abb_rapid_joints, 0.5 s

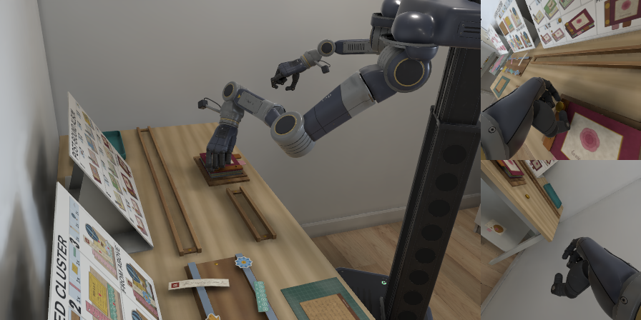R joints 105 75 -101 110 82 -33 -36, 437 -396 141, 33 -17 -93, 83 53 20, 20, tips 16 23 106, 17 72 107, 6 44 74, -10 40 66, -21 39 59. L joints 8 54 -66 61 17 -111 122, 546 146 34, 0 -1 -100, -13 -99 1, 12, tips 18 -28 107, 17 -66 108, 7 -44 74, -10 -40 66, -21 -39 59. Torso joints 591. Base. Camera 235 1258 639, 19 -88 -44, -97 -23 4
T_ROB_R: MoveAbsJ [105.4,75.4,-101.4,109.8,81.5,-33.4,-35.6], vmax, fine, tool0;
T_ROB_R: g_MoveTo 19.9;
T_ROB_R: Set_thumb [16.3,22.8,106.4];
T_ROB_R: Set_index [16.7,71.8,107.4];
T_ROB_R: Set_middle [6.3,43.6,74.3];
T_ROB_R: Set_ring [-9.9,39.8,66.1];
T_ROB_R: Set_little [-21.2,39.2,59.1];
T_ROB_L: MoveAbsJ [8.0,53.9,-65.8,61.1,16.8,-111.5,121.6], vmax, fine, tool0;
T_ROB_L: g_MoveTo 12.2;
T_ROB_L: Set_thumb [17.6,-27.7,106.5];
T_ROB_L: Set_index [17.3,-66.1,107.7];
T_ROB_L: Set_middle [6.5,-43.6,73.8];
T_ROB_L: Set_ring [-10.0,-39.9,65.9];
T_ROB_L: Set_little [-21.3,-39.0,59.2];
Set_torso [590.5];
Set_base [0.0,0.0,0.0];

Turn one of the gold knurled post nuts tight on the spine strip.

T_ROB_R: MoveAbsJ [105.5,75.4,-101.4,110.0,81.4,-33.4,-35.5], vmax, fine, tool0;
T_ROB_R: g_MoveTo 19.4;
T_ROB_R: Set_thumb [16.2,22.8,106.3];
T_ROB_R: Set_index [16.3,71.9,107.3];
T_ROB_R: Set_middle [6.3,43.5,73.8];
T_ROB_R: Set_ring [-9.9,39.8,65.7];
T_ROB_R: Set_little [-21.2,38.6,59.5];
T_ROB_L: MoveAbsJ [12.6,53.0,-70.8,67.7,16.1,-108.3,115.0], vmax, fine, tool0;
T_ROB_L: g_MoveTo 0.0;
T_ROB_L: Set_thumb [18.4,-38.3,102.9];
T_ROB_L: Set_index [18.8,-56.7,103.9];
T_ROB_L: Set_middle [6.6,-43.7,69.4];
T_ROB_L: Set_ring [-9.9,-40.1,62.1];
T_ROB_L: Set_little [-20.4,-39.5,55.4];
